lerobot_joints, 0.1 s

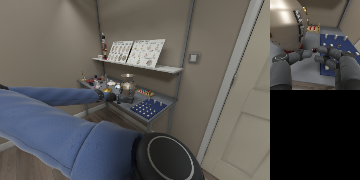R joints 101 -5 108 119 5 1 -2, 389 -906 830, -36 -83 -42, -92 39 2, 8, tips 0 -19 159, 15 14 161, -15 9 159. Torso joints 431. Base. Head -72 22. Camera 84 -93 1284, 28 -88 -38, -95 -31 0
{"j1.pos": 101.0, "j2.pos": -5.0, "j3.pos": 108.1, "j4.pos": 118.8, "j5.pos": 4.7, "j6.pos": 1.5, "j7.pos": -1.8, "grip.pos": 5, "thumb_x.pos": 0.0, "thumb_y.pos": -19.1, "thumb_z.pos": 158.6, "index_x.pos": 15.2, "index_y.pos": 14.0, "index_z.pos": 160.7, "middle_x.pos": -15.2, "middle_y.pos": 8.6, "middle_z.pos": 159.1, "t1.pos": 431.4, "forward.pos": 0.0, "left.pos": 0.0, "turn_left.pos": 0.0, "pan.pos": -72.2, "tilt.pos": 22.3}

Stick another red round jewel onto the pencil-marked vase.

{"j1.pos": 91.5, "j2.pos": -9.6, "j3.pos": 109.3, "j4.pos": 114.5, "j5.pos": -5.6, "j6.pos": 9.5, "j7.pos": 8.6, "grip.pos": 0, "thumb_x.pos": 0.0, "thumb_y.pos": -16.4, "thumb_z.pos": 157.5, "index_x.pos": 15.2, "index_y.pos": 10.7, "index_z.pos": 159.6, "middle_x.pos": -15.2, "middle_y.pos": 8.3, "middle_z.pos": 158.9, "t1.pos": 430.7, "forward.pos": 0.1, "left.pos": 0.1, "turn_left.pos": 0.0, "pan.pos": -72.1, "tilt.pos": 22.4}
